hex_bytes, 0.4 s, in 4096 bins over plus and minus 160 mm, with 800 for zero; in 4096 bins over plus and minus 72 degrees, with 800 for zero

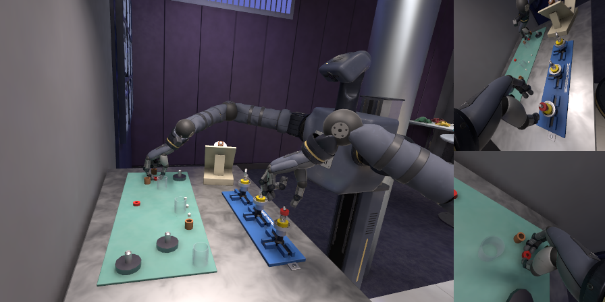R -247 400 976, 0 100 0, -100 0 -9, 15, tips 15 32 123, 23 61 125, 6 63 124, -10 40 61, -21 39 55. L 157 276 592, -1 100 0, 84 0 -54, 43, tips 15 -18 124, 24 -76 125, 7 -76 125, -10 -41 61, -22 -40 55. Base. Camera 1281, 2 27 96, 100 -8 0

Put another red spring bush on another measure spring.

94D65A5DB8077FB74BFED8008008008047F37FA8008008008018067E87F480A7E04B25B18FA8008008008C680080080080080080080080080080280081D80B80581C800800800
